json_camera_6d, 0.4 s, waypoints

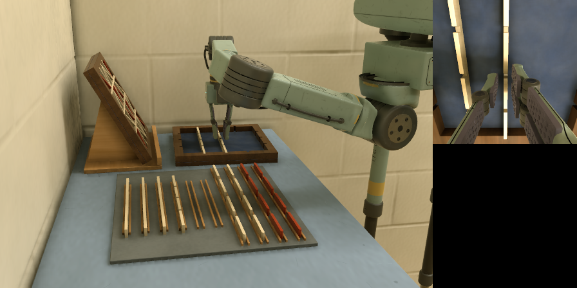R 13 -35 1377, 0 95 32, 99 -4 11, 18. Base. Camera 1281, 0 -95 -32
{"arm": {"position": [0.013, -0.035, 1.377], "rotation": [-0.114, -0.320, 0.940, 0.993, -0.036, 0.108], "gripper": 0.018}, "base": [0.000, 0.000, 0.000]}

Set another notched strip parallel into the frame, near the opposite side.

{"arm": {"position": [-0.021, -0.029, 1.232], "rotation": [-0.132, -0.319, 0.939, 0.991, -0.044, 0.124], "gripper": 0.018}, "base": [0.000, 0.000, 0.000]}
